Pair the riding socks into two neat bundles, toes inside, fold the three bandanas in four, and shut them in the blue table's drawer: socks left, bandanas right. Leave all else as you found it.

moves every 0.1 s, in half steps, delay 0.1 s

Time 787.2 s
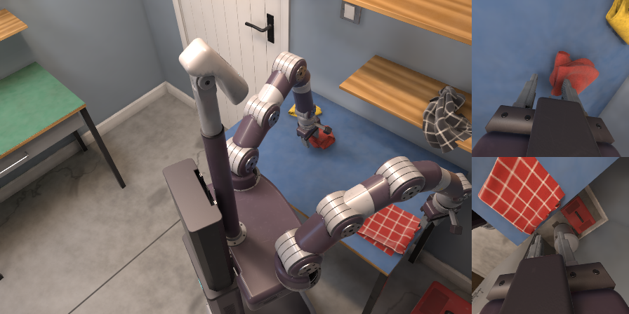C550 R630797414498600509597500525030e578699389 L549816531516597518571476566050e521695500

L488462489498506504500
L493464492498506504500
L496470495
L496480498499502502500
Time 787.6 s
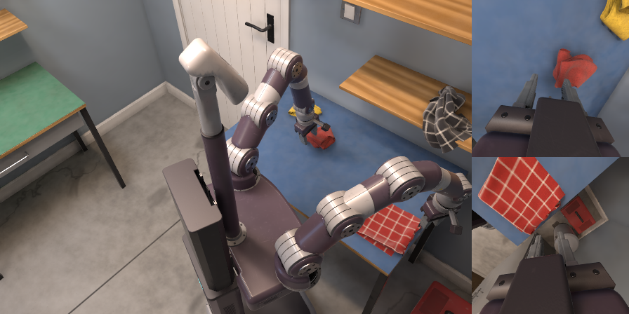C550 R630797414498600509597500525030e578699389 L547809529514598516575479563050e518690496

L498490499
hold
hold
hold
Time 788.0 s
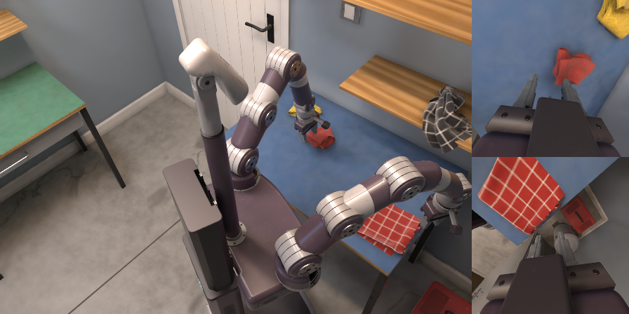C550 R630797414498600509597500525030e578699389 L547807529514598516575479563050e518689496

R496496495502500501500 L502490496502508501500
R494492495504500500505 L506484492503516504500
R492486494504500500500 L511476488504526505500
R490484493504500500500 L515472485507532504500
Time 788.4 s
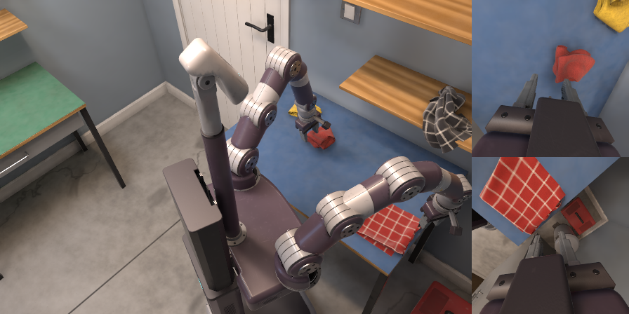C550 R629796414498599511597499525035e578698388 L548805529514598516580480556050e518688495

R489484492507502499500 L513470484506532505500
R489484492507502499500 L513470484506532505500
R489484490506502501500 L511472483508534506500
R489484490506502501500 L510472485508534506500
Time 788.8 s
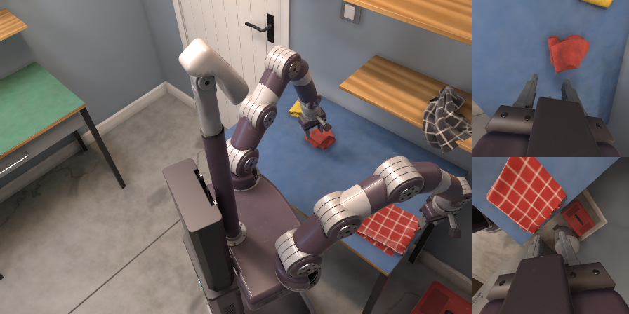C550 R627793412498599516597498524035e575694385 L551798525514597518594481530050e517683488

R489484492507500499500 L510472485508534506500
R489484492507500499505 L510472485510532507500
R489484492506502501500 L510472485510532507500
R489484492506502501500 L507472486510532507500
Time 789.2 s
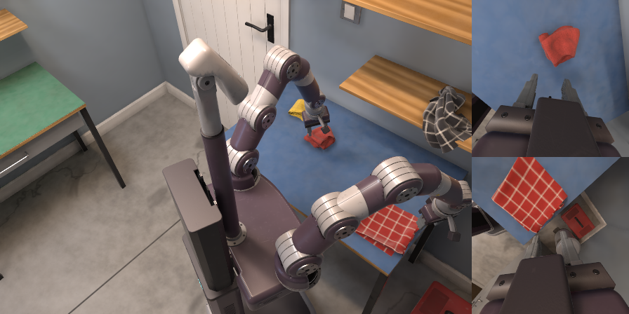C550 R625789410498598521597497523040e573691382 L554792522513597522599485504050e515680483

R489484492506502501500 L507474486510532507500
R490484493509502500500 L506474488510532507500
R490484493 L506474488511532510500
R489482492506500501504 L506476488511532510500
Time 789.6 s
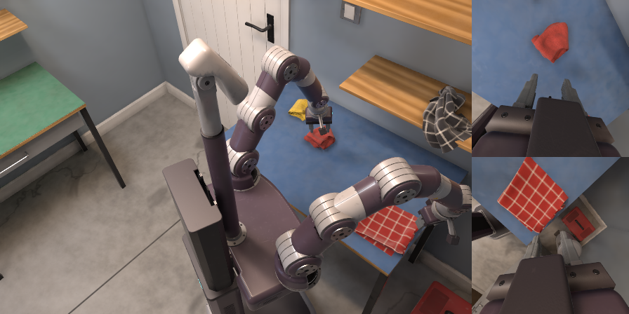C550 R623786409499597526598496522040e571688380 L556787519513596526597493479050e514677478

R489484492506500501500 L507476486511530508500
R491484491507502499500 L506476488511530508500
R489484492507502499500 L506476488511532508500
R489484492506502501500 L506476488513532509500
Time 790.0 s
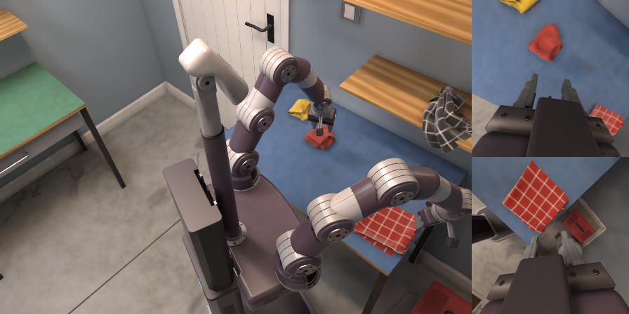C550 R621783407499595531598494521044e568686377 L558781517514594531590502456050e512674474

R489484492506502501500 L508476489513530509500
R489484492507500499500 L508478489513530509500
R490482493507502499500 L508478489512530511500
R489484492506502501505 L508478489512530511500
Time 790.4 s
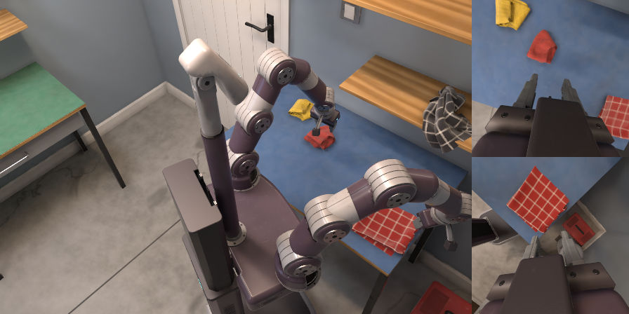C550 R619780406499594535598493519044e566684375 L559777515514592537578512439050e511673471

R489484492506500501500 L510478489513530509500
R489484492506500501500 L510480489513530509500
R490484493507502499500 L511480488513530509500
R490484493507502499500 L514480487513530509500
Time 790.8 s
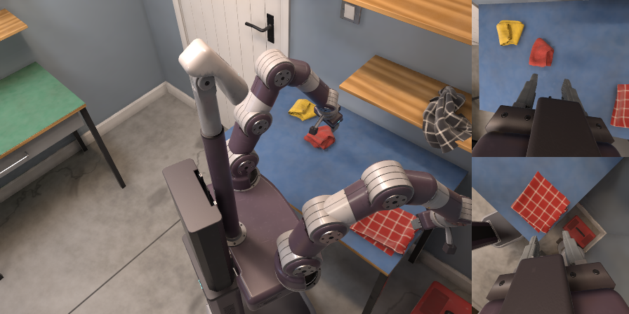C550 R617777404500592540598493518049e563681373 L563772512517589543559526423050e509671466

R489484492506502501500 L513480489515530510500
R489482492506502501500 L513482489515530510500
R488484494506500501500 L514484487513530509500
R489486494506500501504 L515484485513530509500
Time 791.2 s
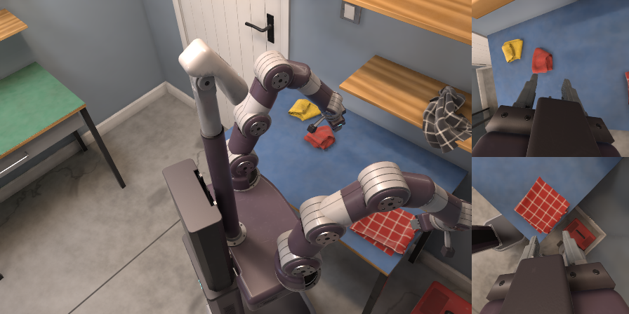C550 R615773402500589545598492516049e560680371 L566768509520585548538539416050e508670464

R493490496504500500500 L516484486515530510500
R496494495503500499497 L516486486514528507500
R496496498 L512490490509518505500
hold
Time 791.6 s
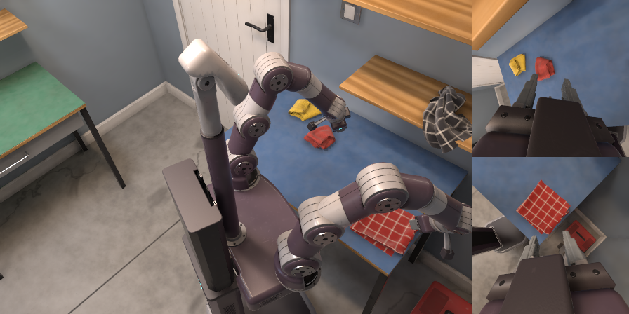C550 R614772401500588547598492516050e559679370 L570766507525582552519549415050e508670462

hold
hold
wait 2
R498498499500502500500 L505494494507512504500
R497498501 L514490487514524507500
